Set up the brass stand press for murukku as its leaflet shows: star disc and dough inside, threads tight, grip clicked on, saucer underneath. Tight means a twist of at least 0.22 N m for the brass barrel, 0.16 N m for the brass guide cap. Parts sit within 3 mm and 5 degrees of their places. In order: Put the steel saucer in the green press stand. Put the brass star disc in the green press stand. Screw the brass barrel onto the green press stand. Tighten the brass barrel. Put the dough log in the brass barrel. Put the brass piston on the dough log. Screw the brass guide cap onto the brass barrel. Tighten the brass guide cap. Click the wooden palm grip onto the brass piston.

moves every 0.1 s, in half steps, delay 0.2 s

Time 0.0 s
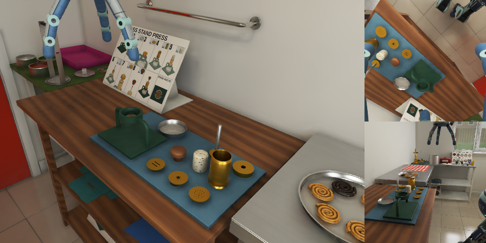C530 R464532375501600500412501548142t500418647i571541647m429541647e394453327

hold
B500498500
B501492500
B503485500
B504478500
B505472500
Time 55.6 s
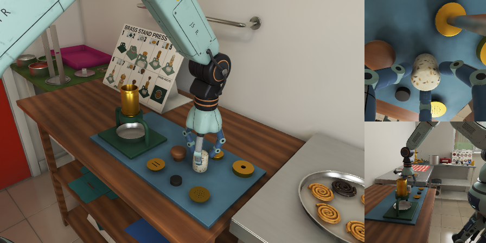C530 R519610401500600500571500429040t500471646i525515646m477513647e471488361

Rt500502499i496497498m505497497
Rt500504498i494497497m506496497
Rt500503499i496498498m504498498
Ri497499499m504498499
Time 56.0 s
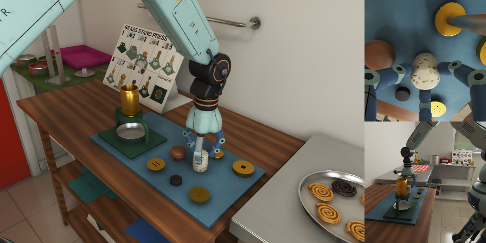C530 R519610401500600500571500429037t500472646i524513646m479512646e471488361

hold
R500494500499498502500
R500476500
R495452504500496500500
R483430513500488500500
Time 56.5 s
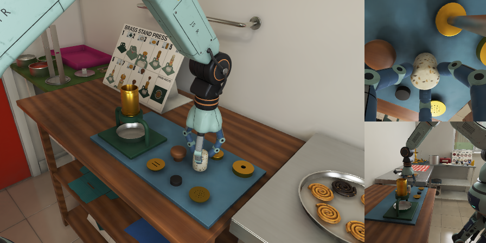C530 R519609401500600500571500430036t500472646i524513646m480512646e471488361

R467416522500476500500
R453418534500464500500t500503499i496498499
R441428541500456500500t500504499i495498499m504497498
R434434546500450500500m505497498
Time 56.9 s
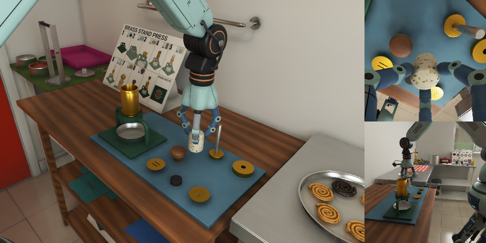C530 R514593405500600500580500440036t500473646i524513646m480512646e465481358

R429438550499448502500
R426442550499446502500
R429444550501446503500
R429442550501446503500
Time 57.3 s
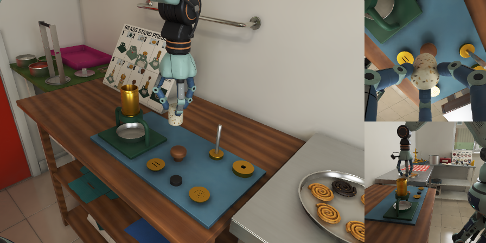C530 R499579415500600500597499474035t500473646i523514646m480512646e454474356

R426442550500446500500
R426444550500446500500
R429446550501446503500
R428454552501446503500
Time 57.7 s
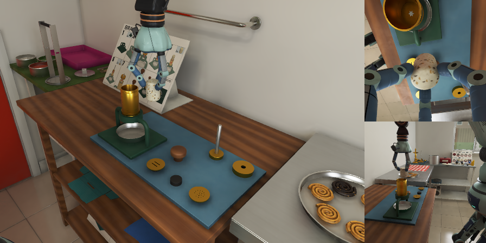C530 R483566425501600500599499516035t500473646i523514646m480511646e445470356

R434470546499450502500
R454496532500466500500
R476518516502482501500
R492516505
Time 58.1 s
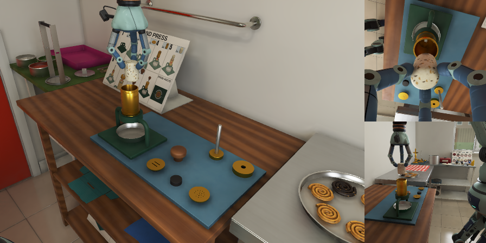C530 R468558436501600499585500552035t500473646i523513646m480511646e439469358

R499504502
hold
hold
R501512498
R502524497
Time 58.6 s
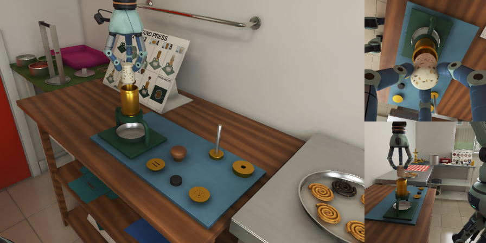C530 R466560437500600500583500556035t500473646i523513646m480511646e439470360

R502532497i496497498
R501538498
R500540500
R500536500
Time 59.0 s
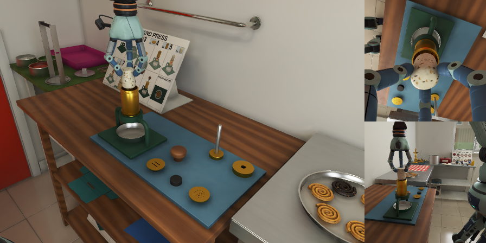C530 R466565436500600500583500556035t500474646i523513646m480511646e439471361

R501528498
R501520498
R500508500
hold
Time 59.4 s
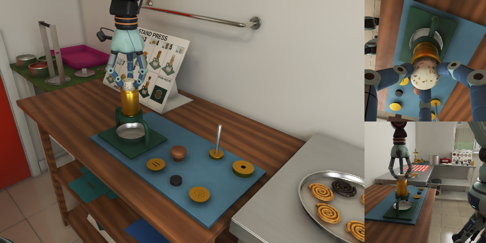C530 R466573436500600500583500556035t500473646i523513646m480511646e440473364

hold
Rt500502499i498499499m502499499
Rt500499500i499500500m500499500
R500498500t500498500i502501500m498501500
R501496498t500496500i504502500m496502500
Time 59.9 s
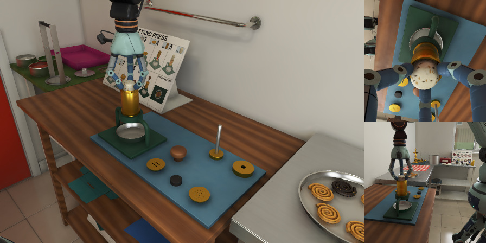C530 R466574436500600500583500556035t500473646i523513646m480512646e440473364

R509484496500498500500t500492500i508504500m490506500
R523472493500496500500t500494500i506504500
R552480485500492500500
R581498475500488500500t500499500
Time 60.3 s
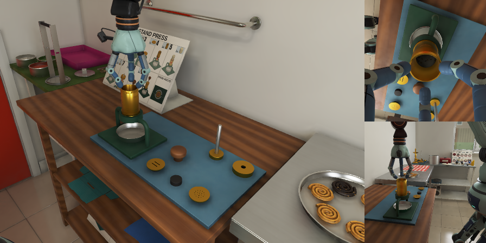C530 R469571436500600500582500557050t500466646i529516646m472516647e441472362

R593514471500486500500
R596522471500484500500
R593524471500484500500
R593526471498486499500
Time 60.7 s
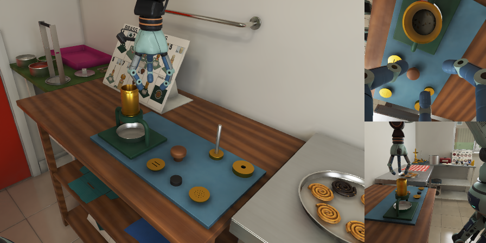C530 R485572431499600500576500564054t500465646i531518646m469517647e446474362

R597526469499486497500
R595526469501486498500
R593526471501484498500
R593528471501484498500
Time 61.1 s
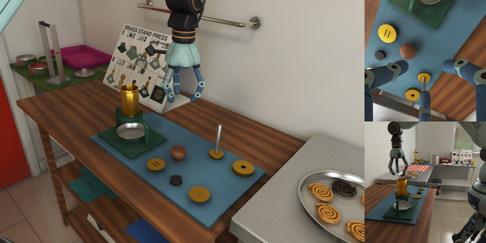C530 R506577424500600500569501573054t500465646i531518646m469517647e456479363

R588530472500486500500
R582532474500488500500
R558532482501492498500
R532530490499496497500
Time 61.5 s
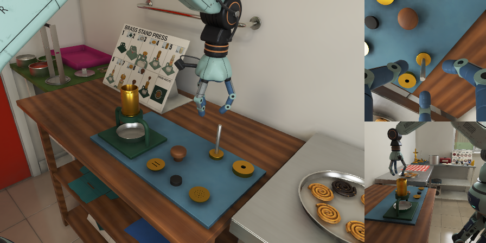C530 R526583418499600500560501580054t500465646i531518646m469517647e468488363

R512518496499498497500
hold
hold
R500508500t500504500i496498500m505498500
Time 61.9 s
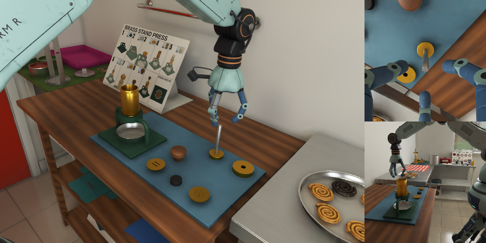C530 R533588416500600500557500582054t500465646i531518646m469517647e474493363

R500520500
R500532500
R500540500t500504500i497498500m504497500
R500544500i497498500m504497500
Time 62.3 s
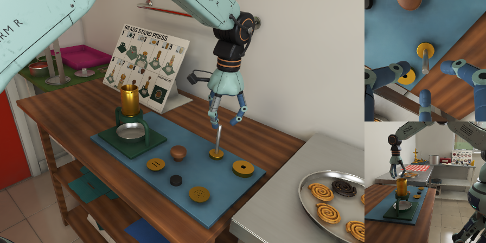C530 R533592416500600500557500582046t500469646i527516646m473516647e474495364

R500542500t500504500i497498500m504497500
R500534500t500504501i497498501m504498500
R500526500i497498501m504498500
R498520499t500504500i496498500m504498500
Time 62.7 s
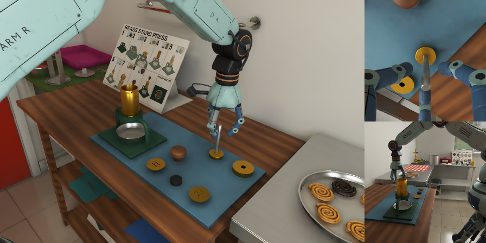C530 R533601416500600500557500582039t500472646i525514646m477513647e476498365

R500512500t500505500i495497500m504498500
Rt500506500i495497500m504498500
Rt500505500i495497500m504498500
R500500500t500505500i495497500m504498500
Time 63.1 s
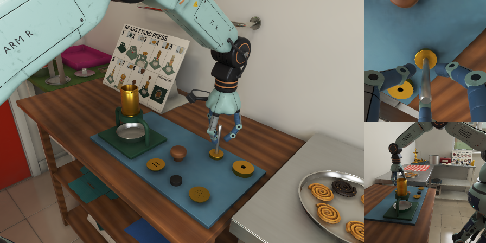C530 R533604416500600500557500582029t500478647i520512647m481511647e477500366

Rt500505500i495497500m504497500
Rt500505500i495497500m505497500
Rt500505500i495497500m505497500
Rt500505500i495497500m505497500
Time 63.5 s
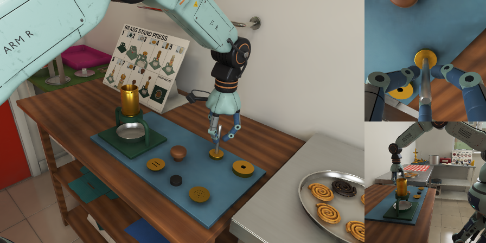C530 R533604416500600500557500582017t500484647i515508647m486508647e477500366

Rt500505500i495497500m505497500
Rt500500499i499500499m505497500
Rt500503498i495497497m504498498
Rt500507496i490494494m508496494
Rm508496494
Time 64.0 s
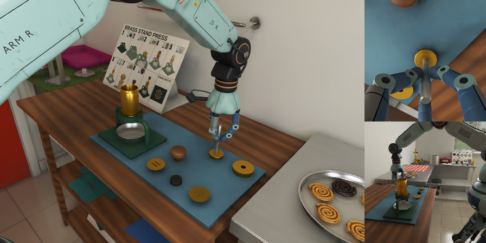C530 R533604416500600500557500582009t500487647i512507648m490505648e477500366

R500496500
R500478500
R499456502t500507497
R493432503500496500500i489493494m509495495
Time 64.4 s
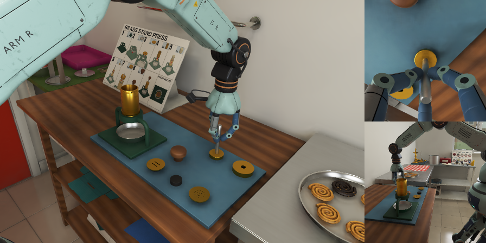C530 R533604416500600500557500582007t500488646i511506647m491505647e477500366

R485414505500490500500i490494495m508495496
R469406511500482500500i489493494m509495495
R453414515500472500500t500509496i488493493m510494494
R435428521499462502500i488492493m511494494
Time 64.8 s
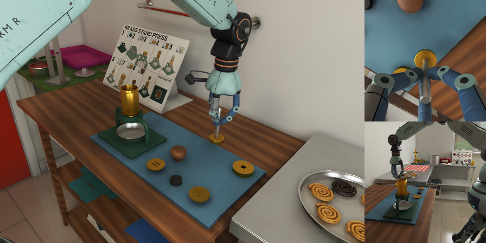C530 R531588417500600500553500585007t500488647i511506647m490505647e473493364

R423442525499456502500
R418450526500452500500
R415454527500450500500
R412454528499448502500
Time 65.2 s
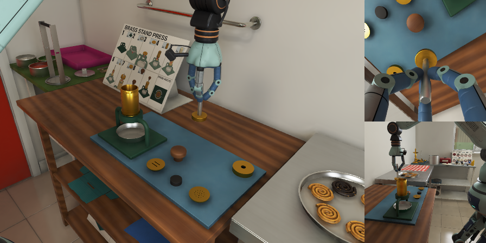C530 R516573422501600500526500597007t500489647i511506647m491505647e463483362

R413456526499448502500
R415456527501450503500
R414456529501450503500
R414456529500450500500
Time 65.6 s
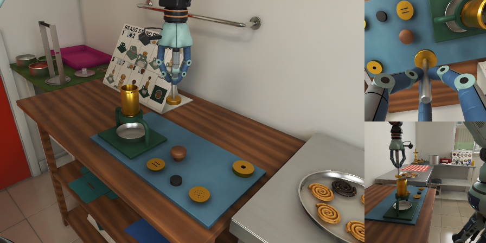C530 R496564428501600500486500599007t500489647i511506647m491505647e452475360

R415456527500450500500
R413460526499450502500
R421470524499454502500
R443486519501466503500
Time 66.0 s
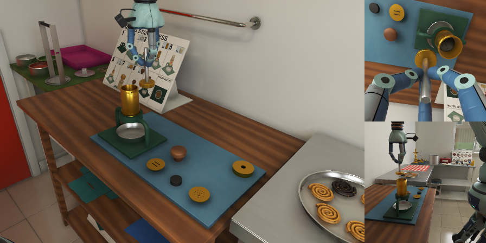C530 R477554433501600500450500587007t500489647i511506647m491505647e443470358

R465500511502478501500
R483504504500490500500
R494502501
hold
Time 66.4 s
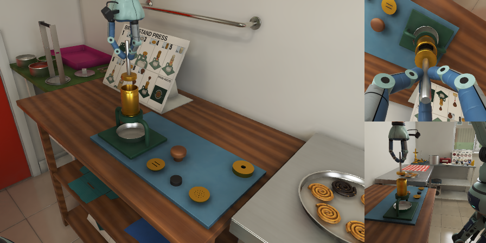C530 R466552437501600500431500573007t500489647i511506647m491505647e438469358

hold
R501512498
R502526497
R502536497
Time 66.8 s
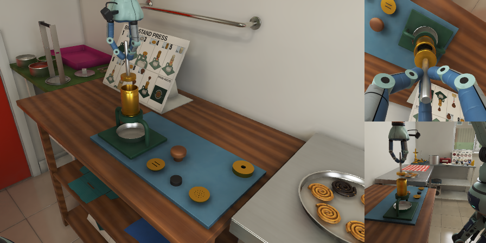C530 R466553437500600500431500573007t500489647i511506647m491505647e438469358

R502540501
R500542500
R500540500
R499532497
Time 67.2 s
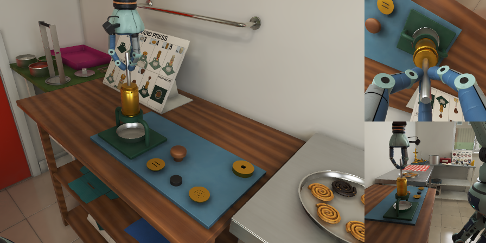C530 R466561437500600500431500573007t500489647i511506647m491505647e439470360

R500522500
R500508500
hold
hold
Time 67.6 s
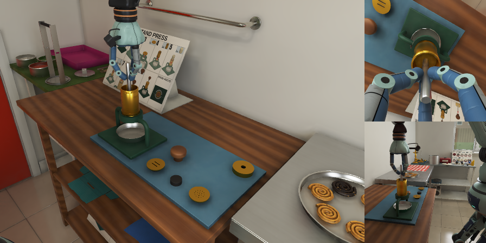C530 R466568437500600500431500573007t500489647i511506647m491505647e439472362

R500500500t500504498i494496497m506497497
R500498500t500501500i499500500m501500500
Rt500498500i502501500m498501500
R503498499t500496500i503502500m496502500
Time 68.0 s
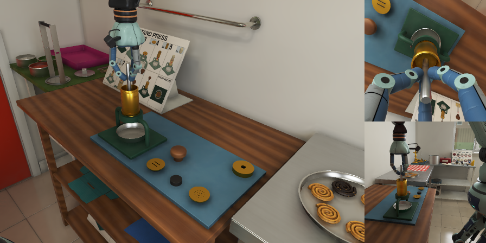C530 R466568437500600500431500573007t500488647i511506647m491505647e439472362

R517498492500498500500t500490499i508505499m491505499
R537498483500496500500t500478500i518510499m480512499
R559512473500494500500t500472500i529517498m473516500
R579530464500494500500t500469500i532518497m472516500
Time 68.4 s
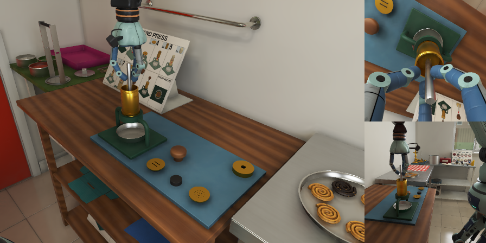C530 R469567435500600500431500572021t500481647i517510647m485508647e440472362

R590542462500492500500i520512499
R588544461500492500500i508505500
R589544459500492500500
R588544461500492500500i499499501
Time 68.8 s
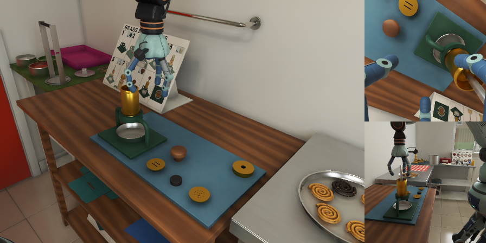C530 R486574428500600500427500568087t500449647i547527646m457525647e447473361

R587542462501492498500
R589544459501492498500
R589544459501492498500
R588544461499492497500
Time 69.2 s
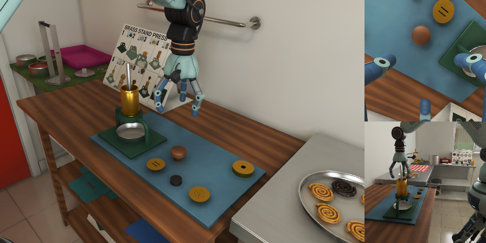C530 R506584420499600500422499563090t500447647i546527647m454526646e457479361

R587544462498492499500
R588546461500492500500
R589546459501492498500
R588546461501492498500
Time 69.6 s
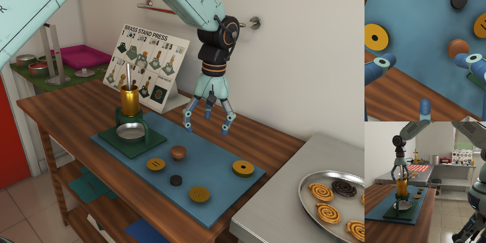C530 R525594411499600500419499558090t500447647i546526647m454526646e469487361

R582546464501492498500
R575546467501492498500
R555544476499494497500
R532536487
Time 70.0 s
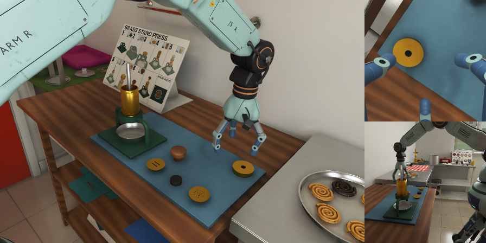C530 R546605402499600500415499552090t500447647i546526647m454526646e484502359

R512518496
R502506497
hold
R500500500
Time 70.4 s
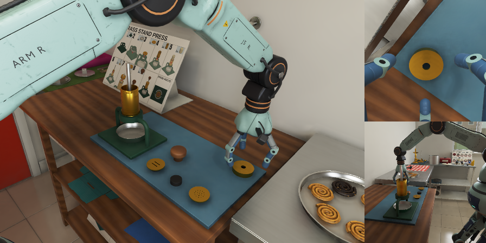C530 R551610400500600500414500551090t500447647i546526647m454526646e487506359

R499502502t500505500i496498500m505498500
R499508502
R499516502t500505500i496498500
R500524500t500505500i496498500m504497500
R498528499t500505500i496498500m504497500
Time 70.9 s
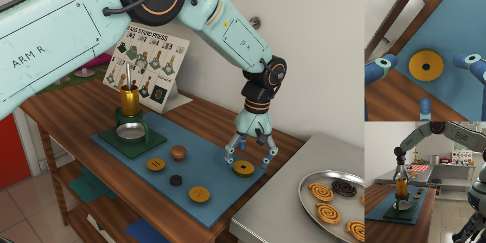C530 R551611400500600500414500551082t500451647i543525647m458525646e487507360

R498526499t500505500i496498500m504497500
R498522499t500505500i496497500m504498500
R500514500t500505500i496497500m504498500
R500508500t500505500i496497500m504498500
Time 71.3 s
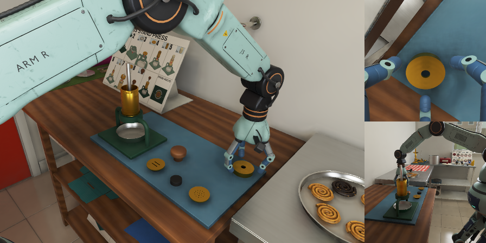C530 R550616400500600500414500551073t500456647i540523647m462522647e488510360

Rt500505500i495498500m504497500
Rt500505500i495498500m504497500
Rt500506500i495497500m504497500
Rt500506500i495497500m504498500
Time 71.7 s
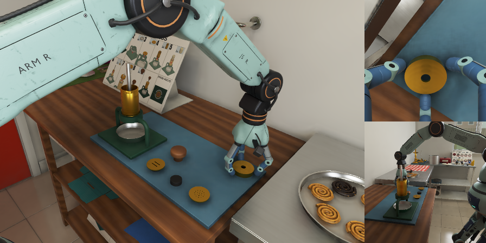C530 R550618400500600500414500551061t500462647i534520647m466519647e488511361

Rt500501500i499499500m501500500
Rt500505498i494497498m506497498
Rt500508497i489494497m511494497
Rt500512496i486492495m514492495
R500496500t500511497
